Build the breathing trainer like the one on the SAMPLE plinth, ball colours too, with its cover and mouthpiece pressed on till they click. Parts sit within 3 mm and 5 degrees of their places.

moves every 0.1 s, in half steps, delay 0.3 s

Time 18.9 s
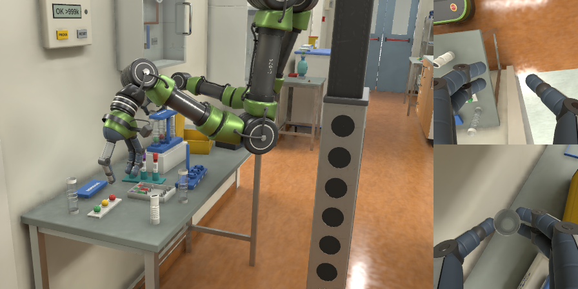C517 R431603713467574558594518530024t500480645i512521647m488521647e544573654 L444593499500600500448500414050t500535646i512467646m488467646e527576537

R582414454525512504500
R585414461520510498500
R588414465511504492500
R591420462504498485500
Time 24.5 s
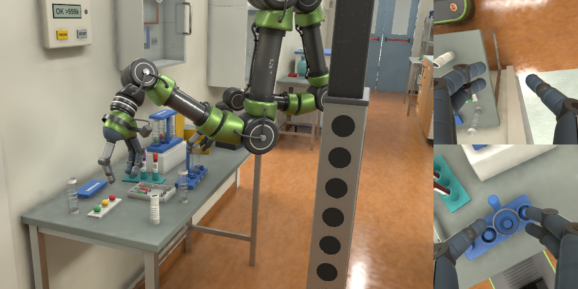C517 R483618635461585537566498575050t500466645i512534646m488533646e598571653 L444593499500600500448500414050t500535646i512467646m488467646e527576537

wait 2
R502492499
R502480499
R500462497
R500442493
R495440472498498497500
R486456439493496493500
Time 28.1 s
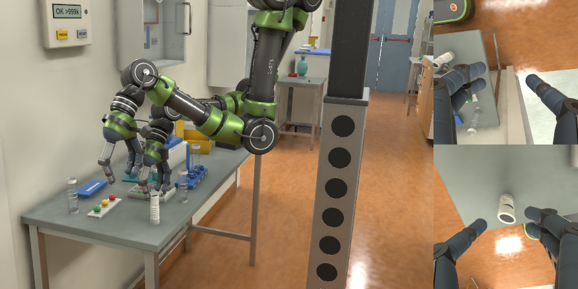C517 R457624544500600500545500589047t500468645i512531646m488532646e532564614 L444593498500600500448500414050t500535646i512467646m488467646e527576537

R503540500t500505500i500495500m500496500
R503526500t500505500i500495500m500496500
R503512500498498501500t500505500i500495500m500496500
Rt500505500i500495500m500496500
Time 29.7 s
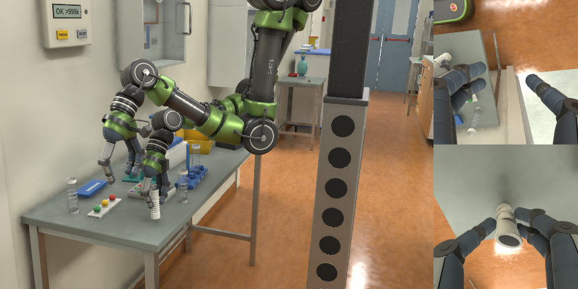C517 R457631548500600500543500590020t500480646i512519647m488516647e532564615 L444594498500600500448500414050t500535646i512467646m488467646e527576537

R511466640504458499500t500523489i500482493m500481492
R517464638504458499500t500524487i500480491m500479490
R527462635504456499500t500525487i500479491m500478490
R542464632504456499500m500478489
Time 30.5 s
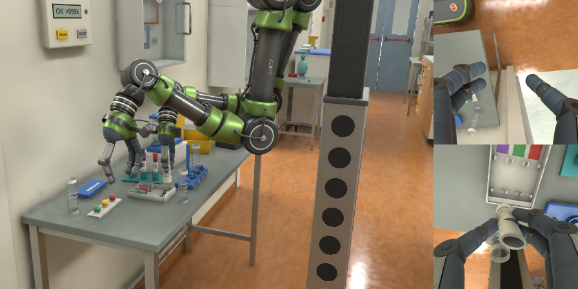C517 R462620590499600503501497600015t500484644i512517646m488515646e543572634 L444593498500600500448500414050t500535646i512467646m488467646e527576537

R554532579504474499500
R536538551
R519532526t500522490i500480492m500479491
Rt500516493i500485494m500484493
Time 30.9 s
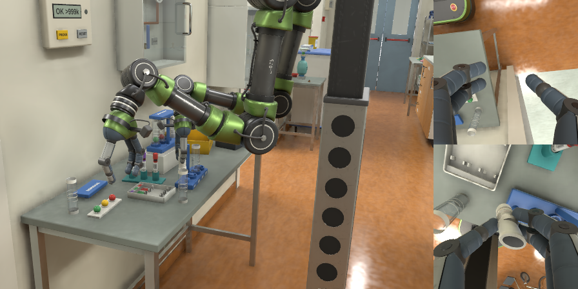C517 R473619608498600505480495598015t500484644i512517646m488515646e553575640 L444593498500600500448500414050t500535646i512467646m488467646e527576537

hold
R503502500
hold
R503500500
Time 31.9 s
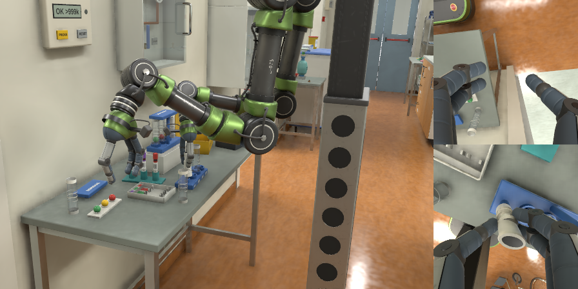C517 R476624613498600506475493597015t500483644i512516646m488515646e558576642 L444593498500600500448500414050t500535646i512467646m488467646e527576537

R503516500
R503520500
R503526500
R503530500
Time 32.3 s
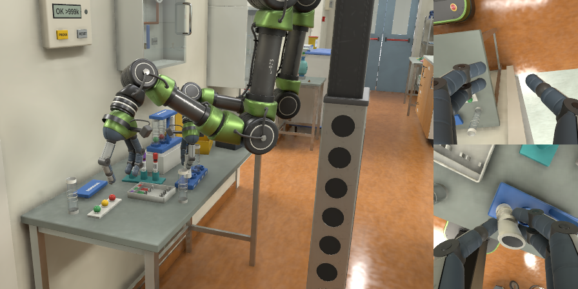C517 R476626613491599509474489596015t500483644i512516646m488515646e561576642 L444593498500600500448500414050t500535646i512467646m488467646e527576537

R503536500t500518493i500484494m500483493
R503538500t500521491i500482492m500481492
R504542502t500524488i500480492m500479491
R502536503t500525487i500479491
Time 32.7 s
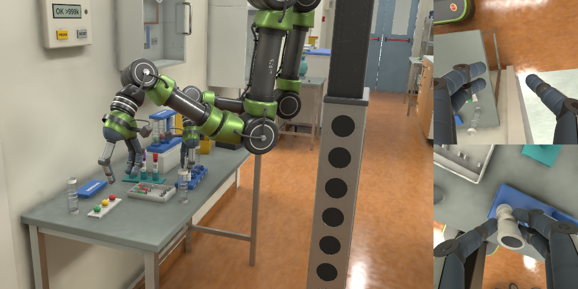C517 R476629612490599509474489596015t500483644i512516646m488515646e561576642 L444593498500600500448500414050t500535646i512467646m488467646e527576537

R502532503i500479492m500478491
R503522505t500523489
R503510505
R503502505
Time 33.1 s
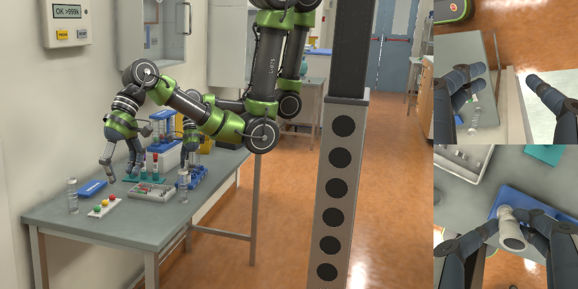C517 R476631612489599509474488596014t500486642i512517645m488516645e561576642 L445593498500600500448500414050t500535646i512467646m488467646e527576537

R503496505
R503496505
hold
hold
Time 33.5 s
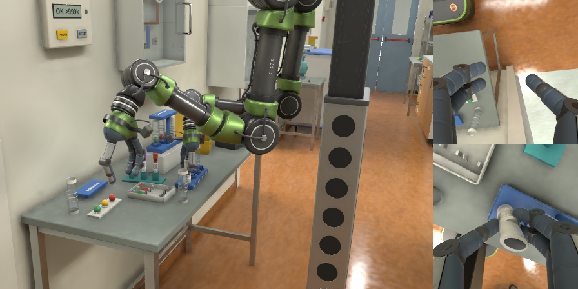C517 R476631612490599509474488596014t500486642i512517646m488516646e561576642 L445594498500600500448500414050t500535646i512467646m488467646e527576537

hold
Rt500519491i500483493m500482493
Rt500516493i500485494m500484494
Rt500509497i500492498m500492498 L499500506
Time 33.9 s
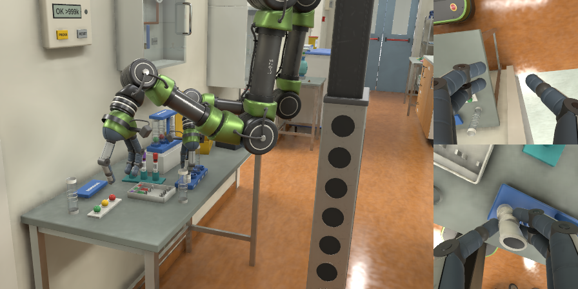C517 R476631613491599509474489596014t500485643i512517646m488516646e562576642 L444593498500600500448500414050t500535646i512467646m488467646e527576537

Rt500501500i500499500m500499500 L490504514
Rt500499500i500501500m500501500 L476510532500502500500
Rt500498500i500502500m500502500 L458516552500506500500
Rt500497499i500503499m500503499 L442524571500510500500
Rt500492501i500508500m500509500 L426530586500512500500
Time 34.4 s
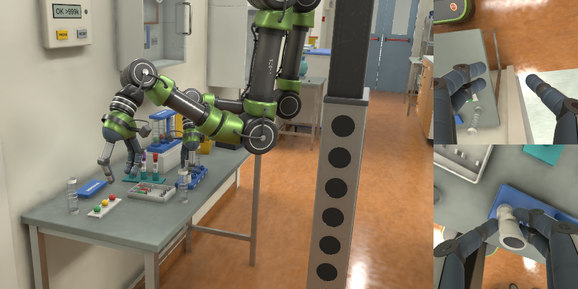C517 R477631613490599509474489596017t500484644i512518647m488517647e562576642 L443594500500600500448500414050t500535646i512467646m488467646e527576537

R500492500t500489502i500509500m500511500 L418534595501514502500
R502478499t500492502i500506500m500508500 L412534601501516502500
R502456499m500503500 L414534603501516502500
R503434500 L414536603501516502500
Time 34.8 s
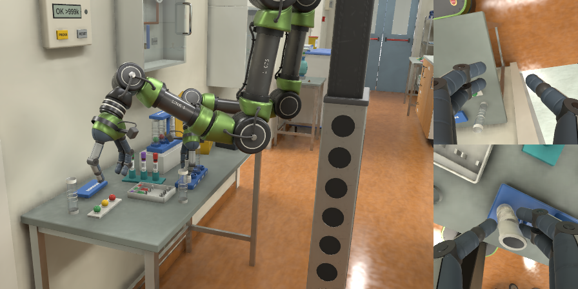C517 R476631613491599509474489596027t500478644i512523646m488522646e562576642 L434598511501600500444500417050t500534646i512467646m488467646e523576538

R506416508500504500500t500499500 L414536603501514502500
R512404521500510500500 L412536604501514502500
R526412543500520500500 L412534604501516502500
R544432572500530500500 L412534604501516502500
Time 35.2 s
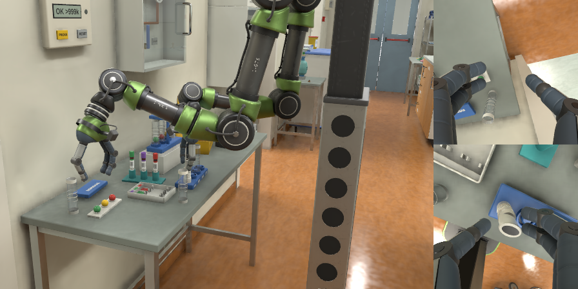C517 R476624613490599509474489596038t500472645i512527646m488528646e561576642 L419604527500600500437500422050t500535646i512467646m488467646e514574539

R557460597500540500500 L417534601501514502500
R565482613500544500500 L424530593501512502500
R567498619502546499500 L438524578
R567504622502546499500 L454518557
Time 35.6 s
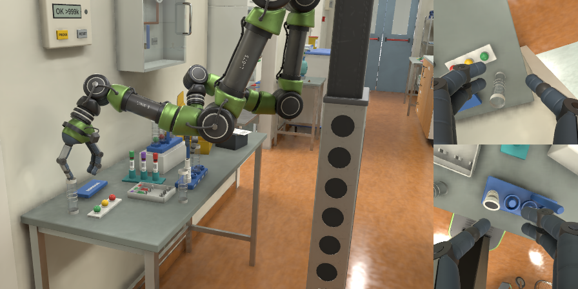C517 R480610620491599510485489598039t500472645i512527646m488527646e564576643 L404610544501600500431500428050t500535646i512467646m488467646e502571544

R561506624502546499500 L471510535
R550504626502548499500
R541502630502548499500 L496500505500502500500
R532504634503548500500
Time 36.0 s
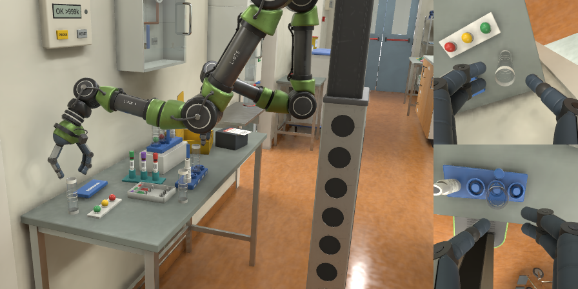C517 R491610640494599511511489599039t500472645i512527646m488527646e577576643 L394614556500600500428500431050t500535646i512467646m488467646e491566549

R526506636503546500500
R521510637503546500500
R518512632502542499500
R515514622502536499500
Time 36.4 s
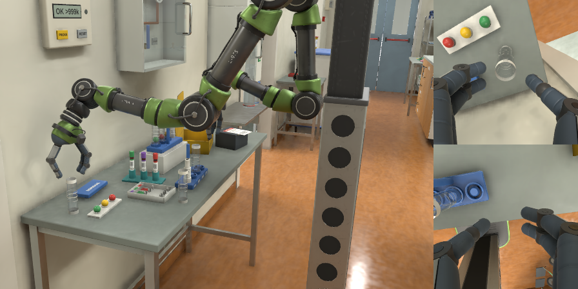C517 R497610661498599512536490593039t500472645i512527646m488527646e582575639 L393615557500600500427500432050t500535646i512467646m488467646e489565550

R513512601502524499500 L503500500
R510512574503514500500
R506510547
L502498499
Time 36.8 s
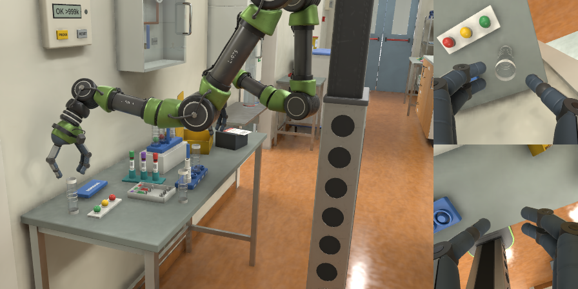C517 R500612681501599512556489582039t500472645i512527646m488527646e577576638 L392615557500600500427500432050t500535646i512467646m488467646e489565550

hold
R501500502500500500500
hold
hold
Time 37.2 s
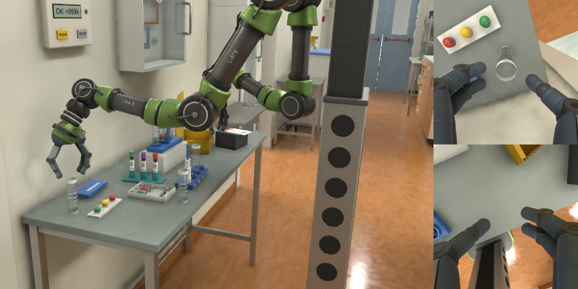C517 R501614689501599513560489579039t500472645i512527646m488527646e574576640 L393615558500600500427500432050t500534646i512467646m488467646e489565550

L500510500t500496500i500504500m500504500
L499522498500498503500t500495500i500505500m500505500
L499532498t500495500
L500534497t500495500i500505500m500505500
L502528499500500500500t500495500i500505500m500505500
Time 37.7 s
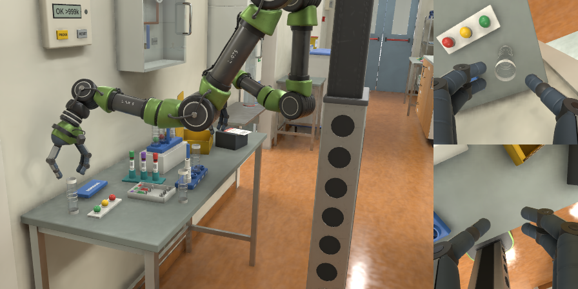C517 R501614689501599513560489579039t500472645i512527646m488527646e573576640 L392616558500600500427500432047t500533646i512469646m488469646e489565550

L502518499t500495500
Lt500495500i500504500m500504500
Lt500495500i500504500m500504500
L502500499t500495500i500504500m500504500
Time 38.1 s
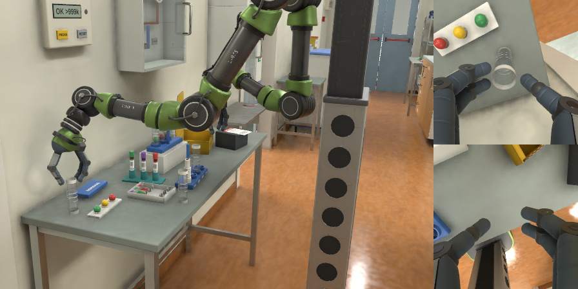C517 R501614689501599513560489579039t500472645i512527646m488527646e573576640 L392621557500600500428500431035t500527646i512474646m488474646e489565550

Lt500495500i500504500m500504500
Lt500495500i500504500m500504500
Lt500500499i500499500m500504500
L503494500t500497499i500502500m500501500
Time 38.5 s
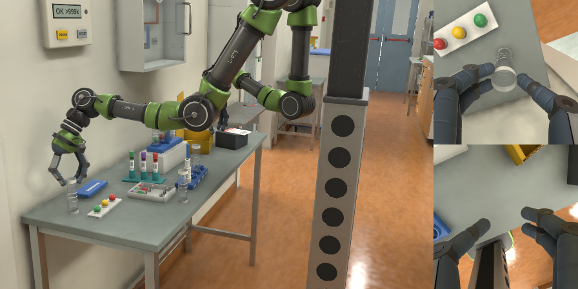C517 R501614689501599513560489579039t500472645i512527646m488527646e573576640 L392622557500600500427500431026t500521646i512478646m488479646e489565550

L503482500t500493498i500504499m500503499
L513466511t500491497i500506498m500504498
L531452530t500494498i500505498
R503498500 L554444552t500494498i500506498m500505498
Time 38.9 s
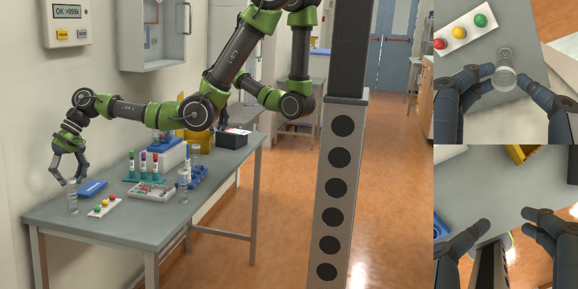C517 R501614689501599513560489579039t500472645i512527646m488527646e573576640 L392622557500600500427500431025t500521646i512479647m488480647e489565550

L574444573
L587446585i500507498m500506498
L595450592t500493498
L598452593t500492497i500508498m500507498
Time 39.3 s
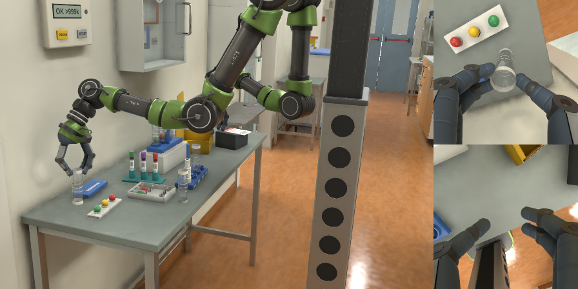C517 R501614689501599513560489579039t500472645i512527646m488527646e573576640 L397614563499600500427499431023t500519645i512479646m488480646e492566551

L599456594
L599456594
L599456594
L600456593
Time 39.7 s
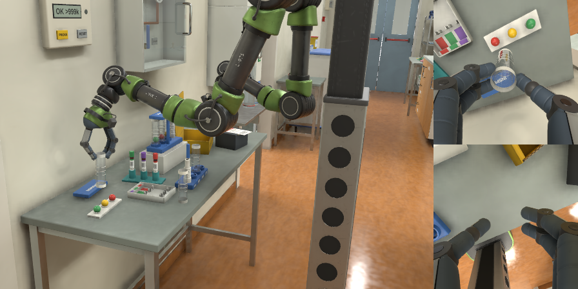C517 R501614689501599513560489579039t500472645i512527646m488527646e573576640 L412606577499600500427499431022t500519645i512479646m488480646e501570554

L602458592
L602458592503504500500
L602458592505514504500
L602458592507526507500
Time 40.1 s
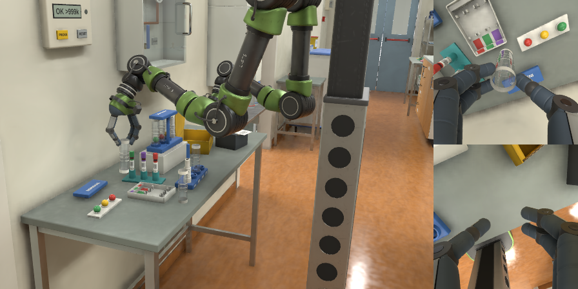C517 R501614689501599513560489579039t500472645i512527646m488527646e573576640 L428599593499600500427499431022t500519645i512479646m488480646e507571557

L604460591510534510500
L604460591513540511500
L604460591511542509500
L602462592509544506500
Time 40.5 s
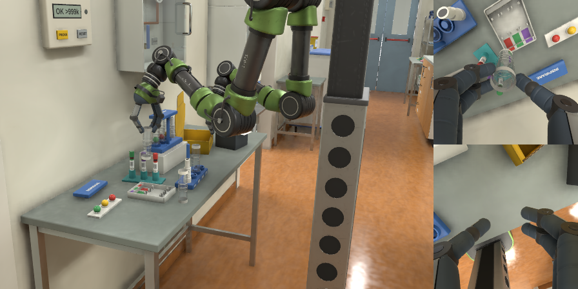C517 R501614690501599513560489579039t500472645i512527646m488527646e573576640 L444593608496600502422498438022t500519645i512479646m488480646e513572560

L602464592507544503500
L600466593503544500500
L600470593502544499500
L592488589498542497500
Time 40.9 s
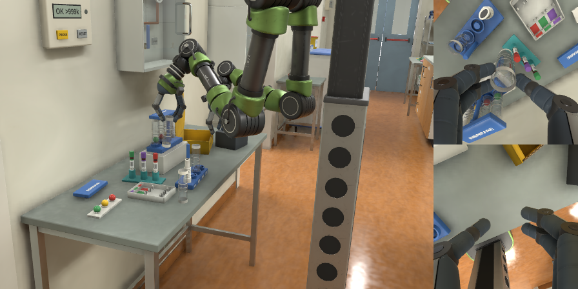C517 R501614689501599513560489579039t500472645i512527646m488527646e573576640 L461586624492599509410497458022t500519645i512479646m488480646e520573561

L584520580494542495500
L566558566490540493500
L548596547487542492500
L531616530485538493500
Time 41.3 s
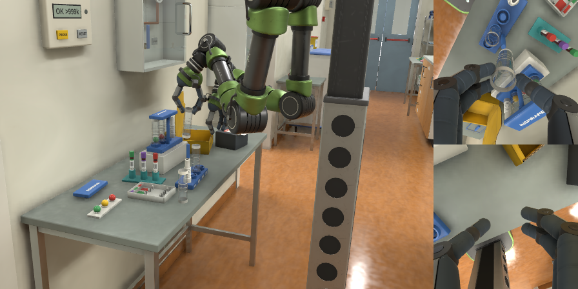C517 R501614690501599513560489579039t500472645i512527646m488527646e573576640 L476583639495599510402497481022t500519645i512479646m488480646e523572566

L518620514487534492500
L509604506491524494500
L504578499
L502548499
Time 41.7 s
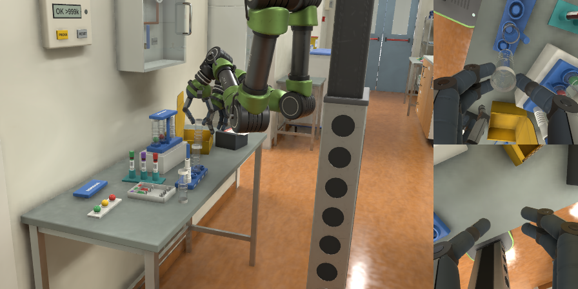C517 R501614690501599513560489579039t500472645i512527646m488527646e573576640 L484598647500600503400500503022t500519645i512479646m488480646e525572568

L500524497
hold
hold
hold
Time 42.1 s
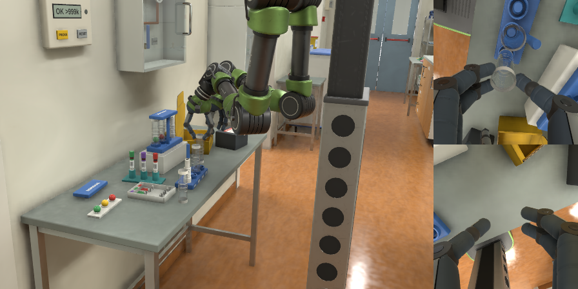C517 R501614690501599513560489579039t500472645i512527646m488527646e573576640 L485610648503600499401503511022t500519645i512479646m488480646e525573565

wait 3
L500498497
hold
hold
L500502497497500500500
L499508498494500499500
L499512498
L499514498
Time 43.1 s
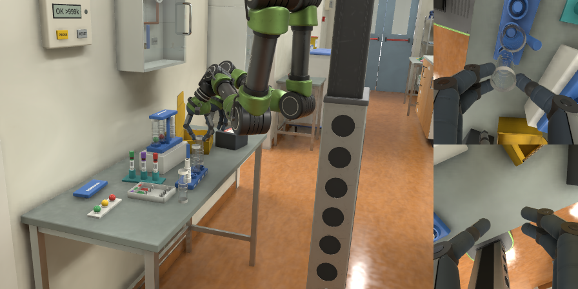C517 R501614690501599513560489579039t500472645i512527646m488527646e573576640 L484611648503600500401503511022t500519645i512479646m488480646e525573565

L500516497t500493498i500509497
L500518497
L500520497
L500518497
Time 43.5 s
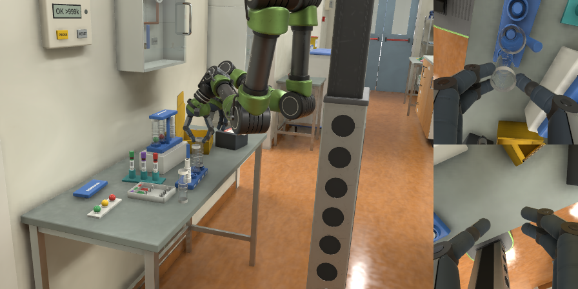C517 R501614690501599513560489579039t500472645i512527646m488527646e573576640 L484613648503600497401503511022t500519645i512479646m488480646e525572566

L500512497
hold
hold
Lt500494499i500506499m500505499
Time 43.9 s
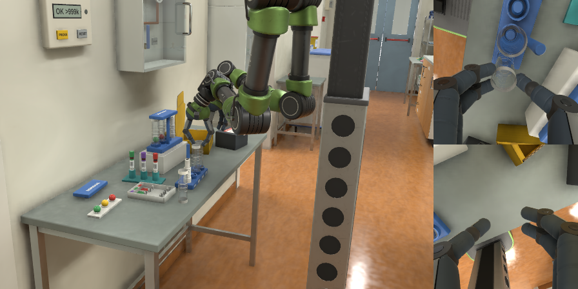C517 R501614690501599513560489579039t500472645i512527646m488527646e573576640 L484616648503600497401503511022t500519645i512480646m488480646e525572566

Lt500498500i500502500m500502500
Lt500501500i500499500m500499500
Lt500502500i500498500m500498500
Lt500503500i500497500m500497500
Lt500504500i500496500m500496500
Lt500512500i500489500m500488500
Li500491500m500490500
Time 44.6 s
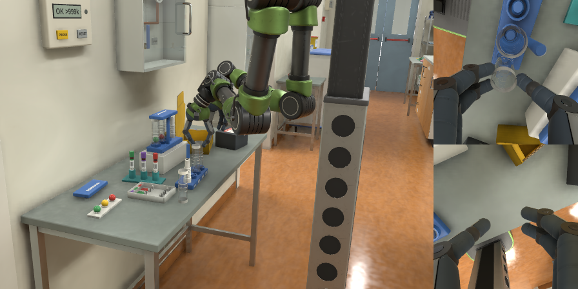C517 R501614690501599513560489579039t500472645i512527646m488527646e573576640 L484617647503600497401503511026t500521646i512478646m488479646e525573565

Lt500509500
hold
hold
hold
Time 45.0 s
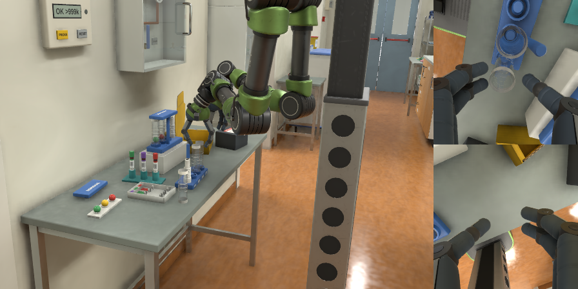C517 R501614690501599513560489579039t500472645i512527646m488527646e573576640 L484617647503600497401503511046t500532646i512469647m488469646e525573565

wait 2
L502496499
L502486499
L502470496
L500452483
L496442463
L490452426
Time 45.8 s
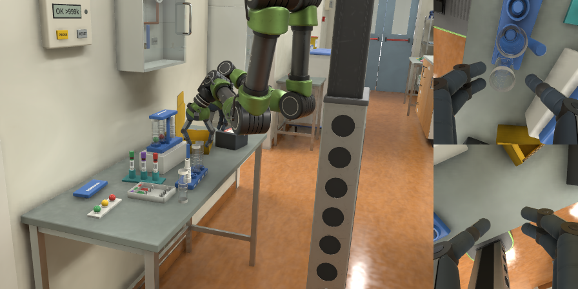C517 R501614690501599513560489579039t500472645i512527646m488527646e573576640 L484616648503600497401503511050t500534646i512467647m488467646e525572566

L484470391501500502500
L483490365
L482504353501500502500
L482516351501500502500
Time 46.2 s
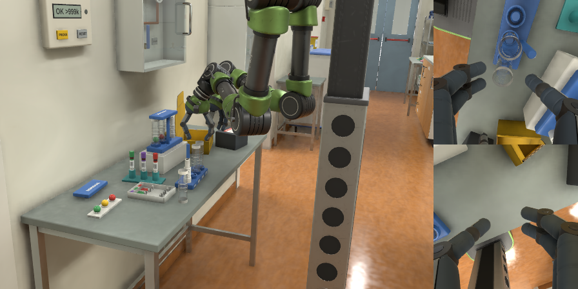C517 R501614690501599513560489579039t500472645i512527646m488527646e573576640 L483609643503600497401503511050t500534646i512467647m488467646e526573563

L482522351502500503500
L481526352
L480526355502500503500
L480526362
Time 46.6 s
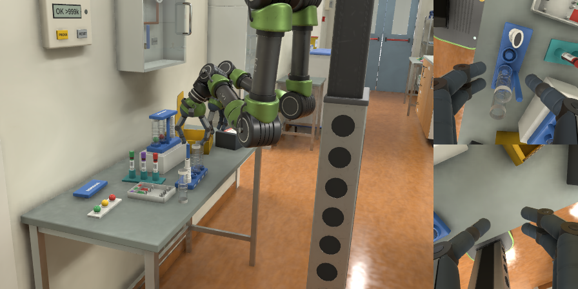C517 R501614689501599513560489579039t500472645i512527646m488527646e573576640 L480608621502600498401503511050t500534646i512467647m488467646e531576544

L482522375
L487518402
L490512431
L495506459
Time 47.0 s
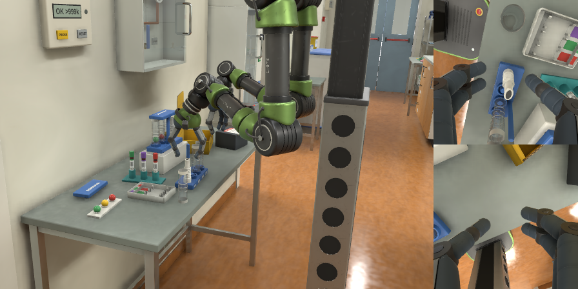C517 R501614689501599513560489579039t500472645i512527646m488527646e573576640 L476613597501600500401501511050t500534646i512467647m488467646e542575527

hold
hold
hold
hold
